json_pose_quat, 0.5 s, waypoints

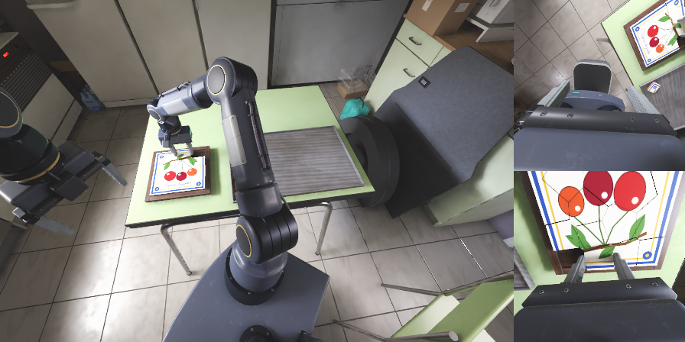R 534 -381 41, 0 0 -100, 77 63 0, 52. L 373 -59 318, 0 0 -100, 0 -100 0, 110. Base. Head -60 55. Camera 8 -64 686, 28 -49 -82, -87 -49 0
{"right": {"position": [0.534, -0.381, 0.041], "rotation": [0.000, -0.428, -0.904, 0.001], "gripper": 0.052}, "left": {"position": [0.373, -0.059, 0.318], "rotation": [0.001, -1.000, 0.000, 0.000], "gripper": 0.110}, "base": [0.000, 0.000, 0.000], "head": [-1.053, 0.968]}

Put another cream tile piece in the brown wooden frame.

{"right": {"position": [0.535, -0.381, 0.040], "rotation": [-0.001, -0.430, -0.903, 0.001], "gripper": 0.067}, "left": {"position": [0.373, -0.058, 0.318], "rotation": [0.000, -1.000, 0.000, 0.000]}, "base": [0.000, 0.000, 0.001], "head": [-1.052, 0.968]}
